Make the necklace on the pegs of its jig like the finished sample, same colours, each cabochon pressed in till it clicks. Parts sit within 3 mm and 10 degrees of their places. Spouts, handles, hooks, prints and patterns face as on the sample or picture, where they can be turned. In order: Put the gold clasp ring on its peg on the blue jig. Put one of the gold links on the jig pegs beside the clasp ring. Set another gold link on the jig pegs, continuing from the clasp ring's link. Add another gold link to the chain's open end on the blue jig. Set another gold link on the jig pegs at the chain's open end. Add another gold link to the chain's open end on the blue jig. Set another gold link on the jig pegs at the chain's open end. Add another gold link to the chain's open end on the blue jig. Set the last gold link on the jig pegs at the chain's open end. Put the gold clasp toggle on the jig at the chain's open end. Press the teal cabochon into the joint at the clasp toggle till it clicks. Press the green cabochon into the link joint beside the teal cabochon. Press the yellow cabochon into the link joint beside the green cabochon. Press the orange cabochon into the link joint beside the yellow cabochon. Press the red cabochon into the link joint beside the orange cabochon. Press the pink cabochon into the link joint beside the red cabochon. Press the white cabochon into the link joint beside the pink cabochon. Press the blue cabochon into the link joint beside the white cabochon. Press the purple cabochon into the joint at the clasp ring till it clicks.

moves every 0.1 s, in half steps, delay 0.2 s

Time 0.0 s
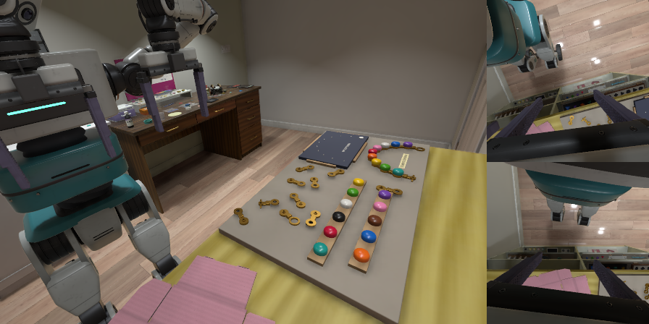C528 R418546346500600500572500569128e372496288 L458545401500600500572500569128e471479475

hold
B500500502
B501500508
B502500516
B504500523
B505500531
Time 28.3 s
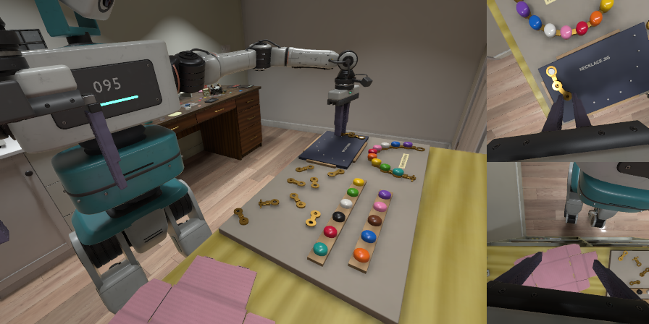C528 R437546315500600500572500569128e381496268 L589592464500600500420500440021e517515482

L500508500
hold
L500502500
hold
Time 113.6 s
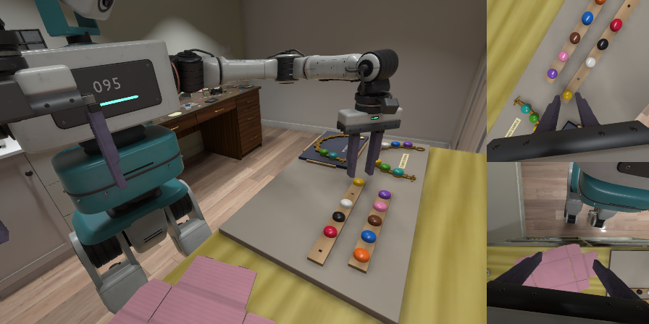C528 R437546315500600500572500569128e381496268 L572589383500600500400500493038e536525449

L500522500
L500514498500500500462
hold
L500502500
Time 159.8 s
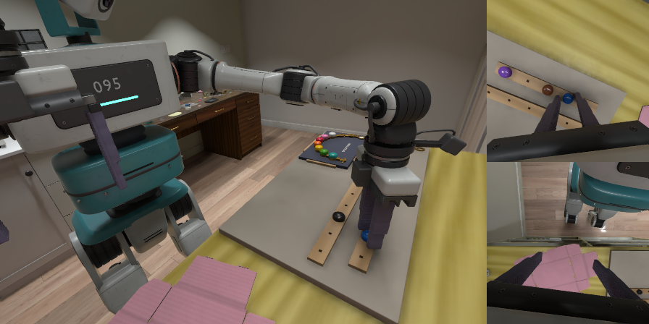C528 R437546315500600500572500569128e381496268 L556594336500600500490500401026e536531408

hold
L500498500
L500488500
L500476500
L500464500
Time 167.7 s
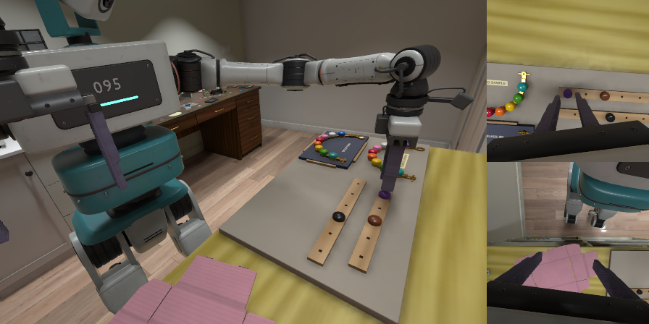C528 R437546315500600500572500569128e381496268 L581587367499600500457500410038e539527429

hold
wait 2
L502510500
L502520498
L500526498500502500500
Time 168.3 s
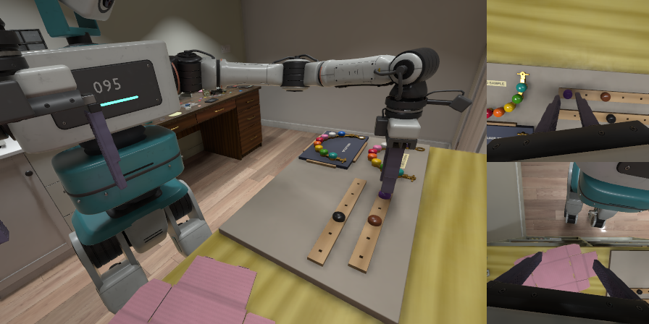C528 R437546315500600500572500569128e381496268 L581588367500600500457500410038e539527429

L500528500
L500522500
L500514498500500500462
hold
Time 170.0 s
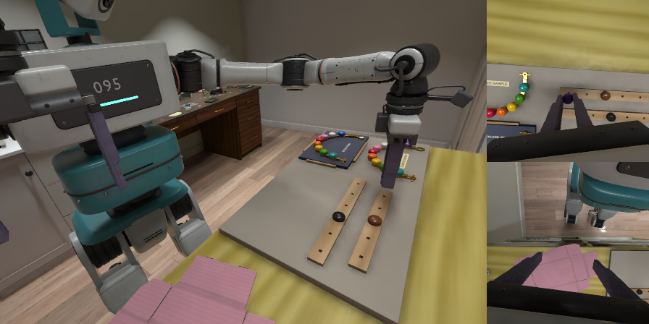C528 R437546315500600500572500569128e381496268 L581584370500600500456500410024e539526433

L523502620500502500500
L526500632
L526500638
L526500638
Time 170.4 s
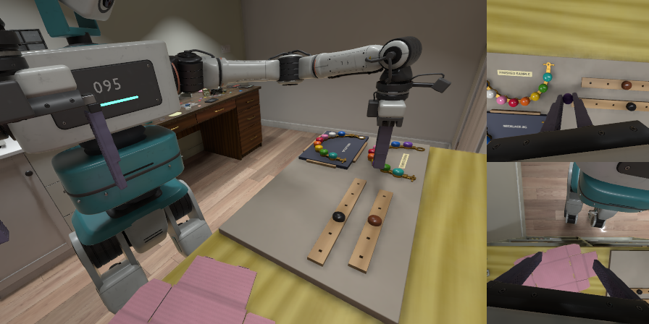C528 R437546315500600500572500569128e381496268 L586583393500600500455500411024e535524451

L528500638502502500500
L528500638
L528500636
L526500632500502500500
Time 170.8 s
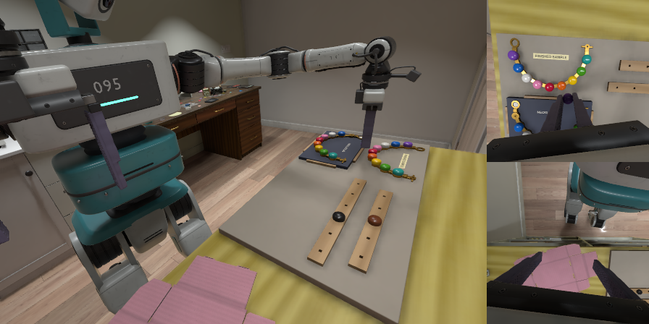C528 R437546315500600500572500569128e381496268 L592583424500600500454500411024e528521466

L523504620
L520508599
L514514569
L510520543
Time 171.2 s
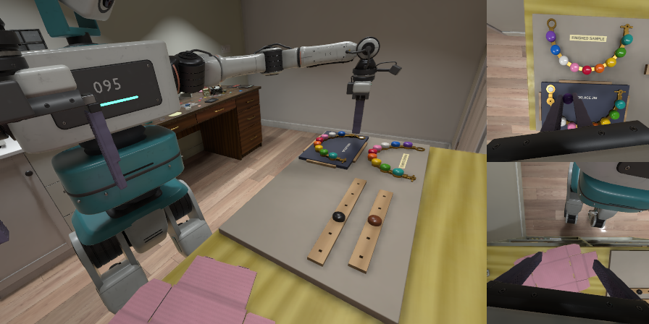C528 R437546315500600500572500569128e381496268 L597583452500600499454499411024e525519472

L505520520
L502514506
L500508500
L500504500
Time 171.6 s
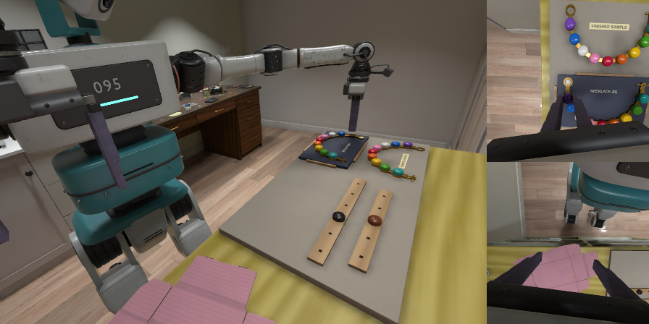C528 R437546315500600500572500569128e381496268 L599587460500600500453500412024e525520472

L500502500
hold
hold
L500506500
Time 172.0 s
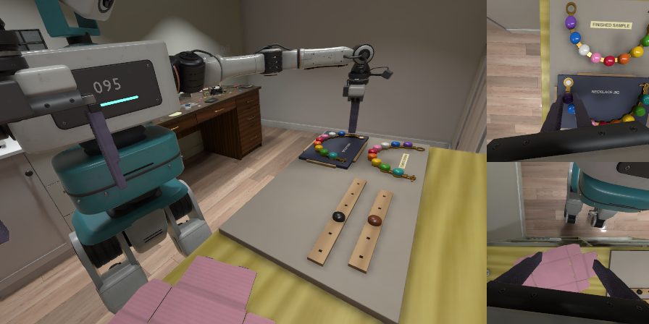C528 R437546315500600500572500569128e381496268 L599588460500600500453500411024e525520472

L500512500
L500512500
L500508500
L500508500
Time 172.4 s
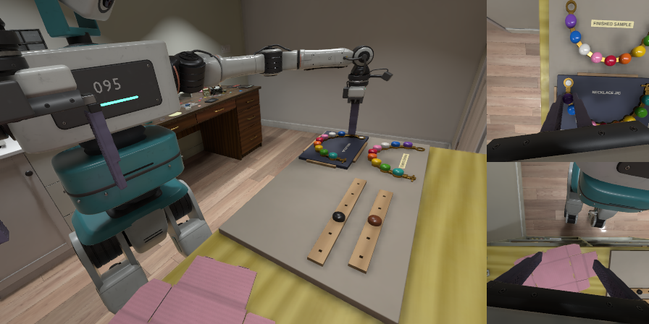C528 R437546315500600500572500569128e381496268 L599590460500600500453500411024e525520472

L500510500
L500516500
L500526500
L500534500
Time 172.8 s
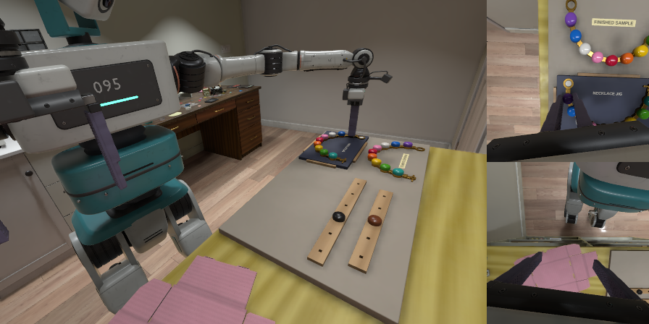C528 R437546315500600500572500569128e381496268 L599591460500600500454500411024e525520472

L500540500
L500542500
hold
hold
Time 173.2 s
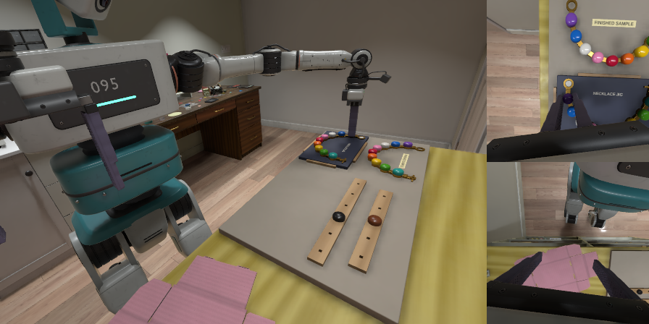C528 R437546314500600500572500569128e381496268 L599592460501600500454500411024e525520472

L500522500
L500506500502502504521
L500502500500502502500
hold
hold
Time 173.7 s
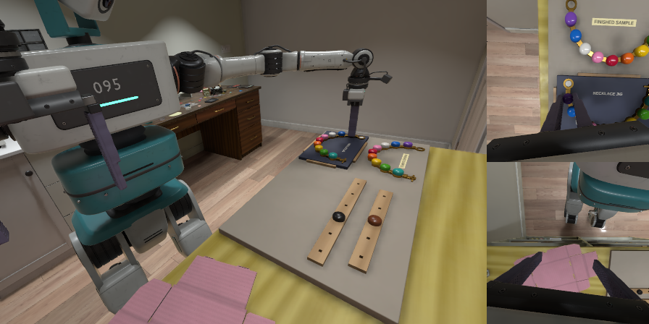C528 R438546315500600500572500569128e381496268 L599592460500600500453500412024e525520472

hold
hold
L500496500
L500486500
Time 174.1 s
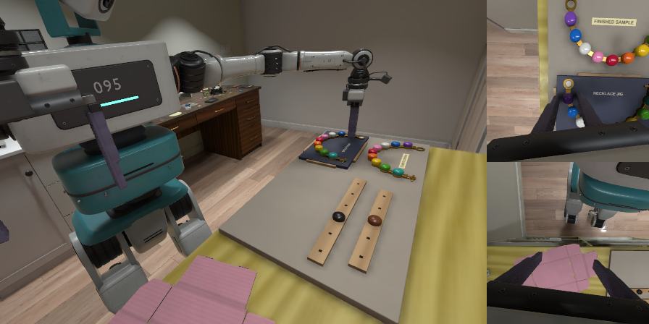C528 R437546315500600500572500569128e381496268 L599592460500600500453500412045e525520472

L500470500
L500450500
L496432500
L482424495
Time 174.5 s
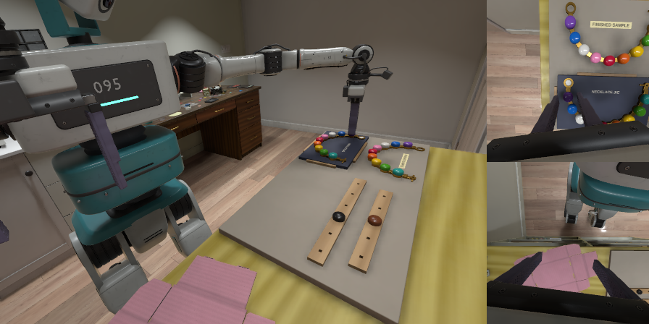C528 R437546315500600500572500569128e381496268 L599585460500600500453500412045e525519472

L463422490
L439432486
L425446484
L439468486
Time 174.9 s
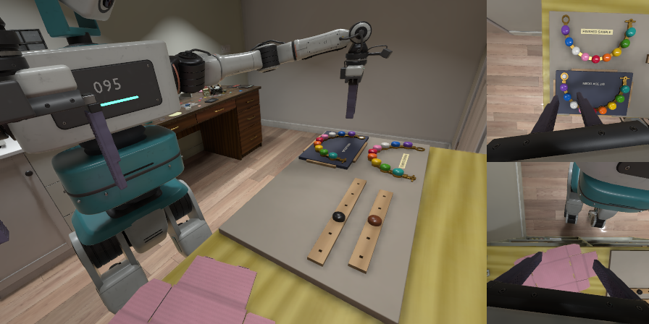C528 R437546315500600500572500569128e381496268 L591569458501600500453501412045e520515478

L465488490e483500521
L484500495
L496502498
hold
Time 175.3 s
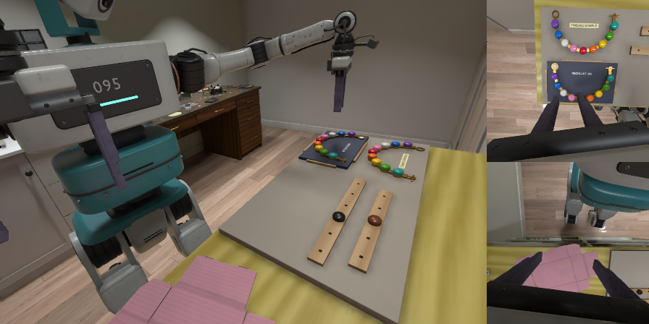C528 R437546315500600500572500569128e381496268 L582564456501600500453500412045e514514484

hold
hold
hold
hold
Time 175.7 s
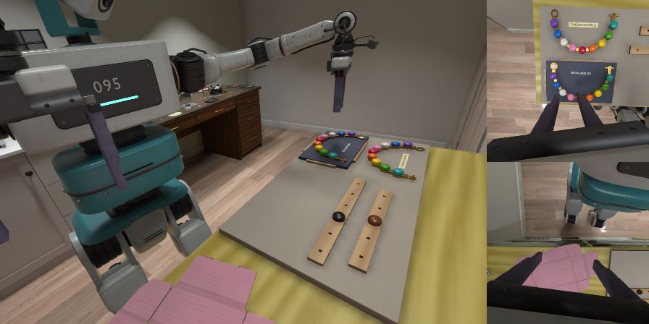C528 R437546315500600500572500569128e381496268 L582564456500600500453500412045e514514484

hold
hold
hold
hold
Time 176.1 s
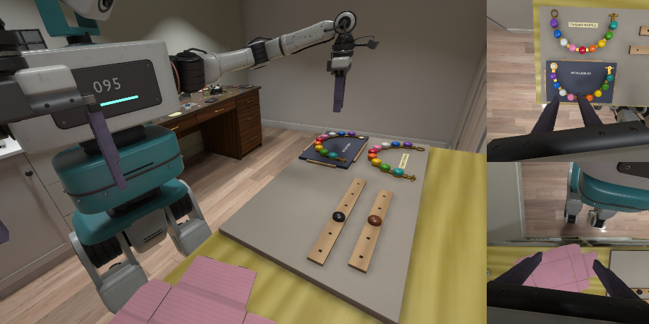C528 R437546315500600500572500569128e381496268 L582564456500600500453500412045e514514484

done
